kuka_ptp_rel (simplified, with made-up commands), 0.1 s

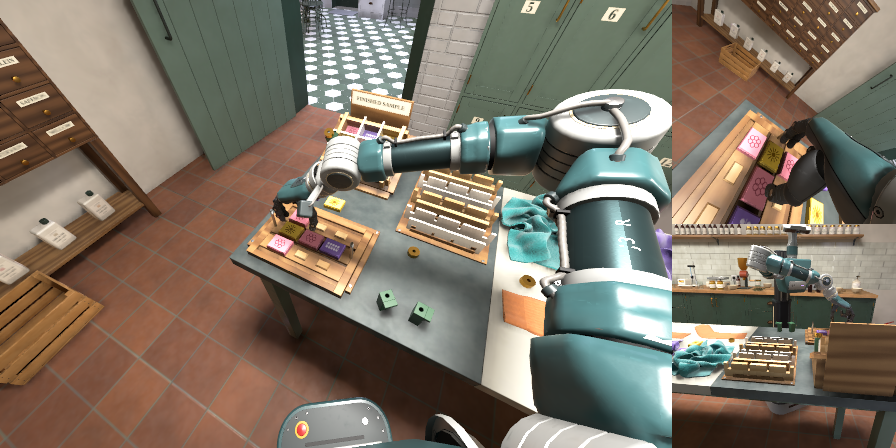R joints 100 33 -112 106 81 -35 21, 519 43 95, 1 2 -100, 53 85 2, 64, tips 15 7 124, 23 85 125, 7 86 125, -9 40 66, -21 38 59. Torso joints 639. Base. Camera 129 -10 555, 62 -6 -78, -10 -99 0

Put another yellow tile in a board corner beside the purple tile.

PTP_REL {A1 -1.27, A2 1.43, A3 0.67, A4 -2.63, A5 3.77, A6 -0.15, A7 -6.41}
GRIP(64.2)
SET_little({little_x -0.4, little_y 1.2, little_z 1.0})
